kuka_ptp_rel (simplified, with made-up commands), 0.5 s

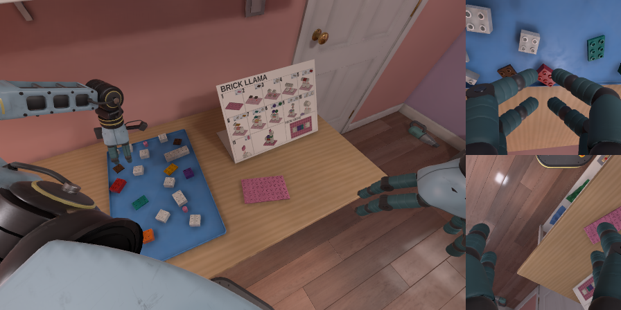R joints 101 53 -81 126 106 -100 -16, 360 -159 320, 0 0 -100, 0 100 0, 112, tips 19 -66 131, 19 66 131, -19 66 131, -19 -66 131. L joints 19 103 -47 99 -84 74 -125, 293 550 121, -23 4 -97, -57 -82 10, 13, tips 19 16 129, 19 -13 128, -19 -13 128, -19 13 129. Torso joints 729. Base. Camera 119 37 642, 54 30 -79, 48 -88 0

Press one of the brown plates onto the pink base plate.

R: PTP_REL {A1 -0.02, A2 0.19, A3 0.02, A4 0.10, A5 0.00, A6 0.02, A7 -0.09}
L: PTP_REL {A1 -1.54, A2 -12.45, A3 1.74, A4 -22.83, A5 -5.58, A6 4.53, A7 6.98}
L: GRIP(21.8)
L: SET_thumb({thumb_x 0.0, thumb_y 7.5, thumb_z 3.2})
L: SET_index({index_x 0.0, index_y -12.6, index_z 4.9})
L: SET_middle({middle_x 0.0, middle_y -12.6, middle_z 4.9})
L: SET_ring({ring_x 0.0, ring_y 12.6, ring_z 4.9})
